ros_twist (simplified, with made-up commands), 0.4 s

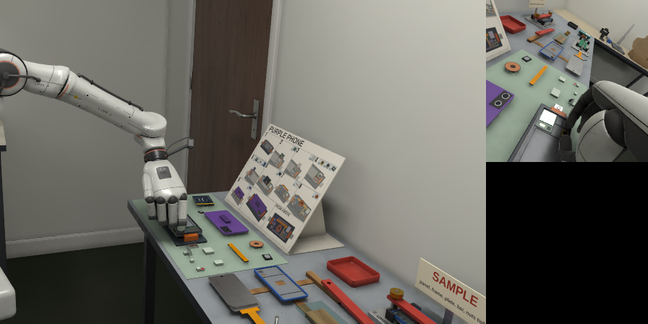R 591 -163 808, 11 -3 -99, -27 -96 0, 4, tips 24 48 155, 25 86 157, 9 61 102, -14 58 88, -31 55 79. Base. Camera -102 -1286 1395, 61 75 -28, 79 -61 8

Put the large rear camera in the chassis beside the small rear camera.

twist: {linear: {x: -0.022, y: 0.006, z: 0.024}, angular: {x: 0.00, y: 0.00, z: 0.00}}
gripper: {position: 0.004}
thumb: {thumb_x: 0.000, thumb_y: 0.000, thumb_z: 0.000}
index: {index_x: 0.000, index_y: 0.000, index_z: 0.000}
middle: {middle_x: 0.000, middle_y: 0.000, middle_z: 0.005}
ring: {ring_x: 0.001, ring_y: 0.000, ring_z: 0.013}
little: {little_x: 0.000, little_y: 0.001, little_z: 0.008}
cmd_vel: {linear: {x: 0.000, y: 0.000}, angular: {z: 0.000}}
